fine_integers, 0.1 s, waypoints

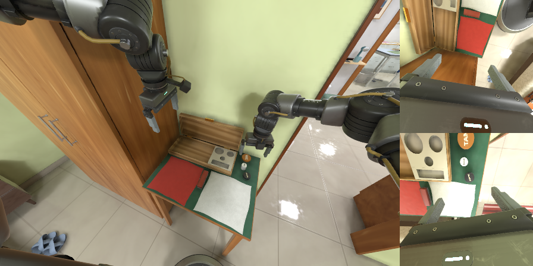R 600 -202 225, 0 0 -100, 0 -100 0, 110. L 506 176 480, 19 1 -98, -93 31 -17, 110. Base. Camera 134 11 748, 74 9 -66, 12 -99 0
60031,-20210,22518,31409,-6,-9,11000,50569,17634,47951,-17483,24105,-1511,11000,0,0,0

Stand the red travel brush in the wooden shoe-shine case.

59972,-20367,22510,31419,-5,-1,11000,50544,17583,47867,-17419,24158,-1629,11000,-1,0,329
